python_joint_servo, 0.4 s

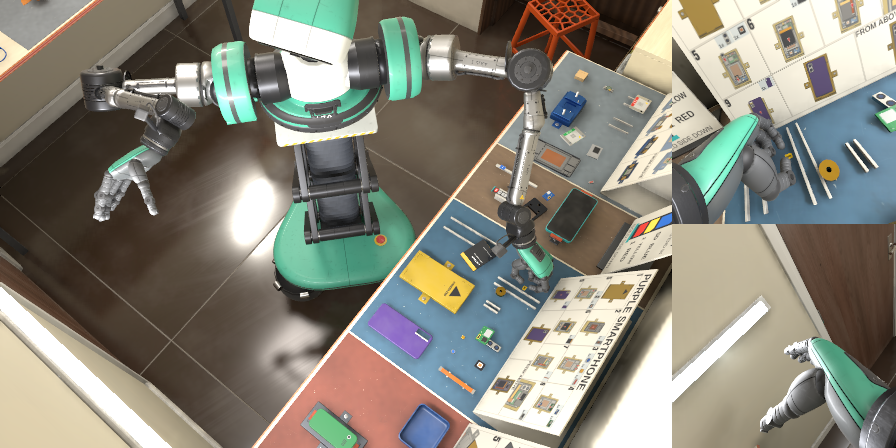R joints 30 98 14 135 52 -102 155, 438 -415 469, 92 -8 -38, -14 -98 -12, 96, tips 15 -12 123, 21 106 124, 4 106 125, -13 107 122, -28 104 102. L joints -53 116 23 96 45 -35 115, 542 448 9, 17 -17 -97, -69 -73 1, 6, tips 18 -32 106, 18 -62 108, 6 -44 74, -10 -41 66, -21 -39 60. Torso joints 245. Base. Camera 1074 10 1461, -48 -1 -88, 12 99 -8
right.servo_j([0.530, 1.707, 0.242, 2.352, 0.913, -1.781, 2.701])
right.gripper.move(0.096)
right.move_thumb(0.015, -0.012, 0.123)
right.move_index(0.021, 0.106, 0.124)
right.move_middle(0.004, 0.106, 0.125)
right.move_ring(-0.013, 0.107, 0.122)
right.move_little(-0.028, 0.104, 0.102)
left.servo_j([-0.932, 2.031, 0.395, 1.684, 0.791, -0.618, 2.015])
left.gripper.move(0.006)
left.move_thumb(0.018, -0.032, 0.106)
left.move_index(0.018, -0.062, 0.108)
left.move_middle(0.006, -0.044, 0.074)
left.move_ring(-0.010, -0.041, 0.066)
left.move_little(-0.021, -0.039, 0.060)
torso.move(0.245)
base.move(0.000, 0.000, 0.000)

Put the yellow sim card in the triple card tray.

right.servo_j([0.528, 1.707, 0.240, 2.352, 0.911, -1.779, 2.703])
left.servo_j([-1.008, 2.068, 0.417, 1.641, 0.750, -0.583, 2.082])
left.move_thumb(0.018, -0.032, 0.107)
left.move_index(0.017, -0.061, 0.108)
left.move_ring(-0.010, -0.040, 0.066)
